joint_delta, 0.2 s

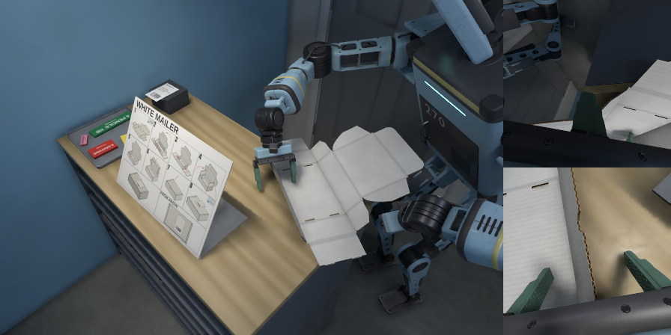R joints 108 26 -95 71 109 -58 -54, 605 -73 19, 2 50 -86, 100 0 2, 104. L joints 134 64 -123 127 -66 50 134, 368 191 71, -13 -53 -84, 99 -8 -10, 0. Torso joints 401. Base. Camera 864 635 836, -17 -69 -71, -97 26 -2

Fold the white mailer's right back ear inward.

R493500491508480524506501 L467425486493439448572500 B500500500
